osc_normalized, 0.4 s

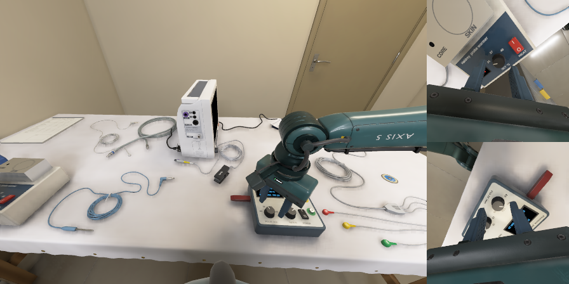R 340 -134 88, 0 0 -100, 72 69 0, 42. L 330 618 113, 0 1 -100, -83 -56 0, 41. Base. Camera 117 4 426, 82 4 -57, 5 -100 0

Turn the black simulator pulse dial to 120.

[0.001, 0.004, -0.044, 0.000, 0.000, 0.000, 0.23, -0.002, 0.002, -0.043, 0.000, 0.000, 0.000, 0.25, 0.000, 0.000, 0.000]
